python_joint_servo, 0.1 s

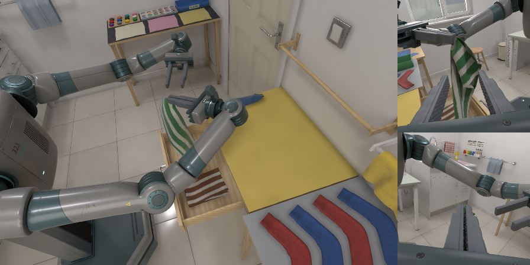R joints 70 6 -35 53 125 -109 -69, 617 44 1100, -65 74 -18, 75 66 0, 3. L joints 65 31 -37 57 131 -108 -75, 653 186 1053, -40 -89 -21, -91 41 0, 55. Torso joints 647. Base. Camera 582 -583 1641, 12 63 -77, 95 -29 -9
right.servo_j([1.222, 0.103, -0.610, 0.923, 2.177, -1.899, -1.206])
right.gripper.move(0.003)
left.servo_j([1.142, 0.539, -0.640, 0.993, 2.291, -1.885, -1.314])
left.gripper.move(0.055)
torso.move(0.647)
base.move(0.000, 0.000, 0.000)

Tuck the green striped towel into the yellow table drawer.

right.servo_j([1.222, 0.103, -0.610, 0.922, 2.177, -1.900, -1.206])
right.gripper.move(0.000)
left.servo_j([1.143, 0.537, -0.641, 0.991, 2.290, -1.884, -1.314])
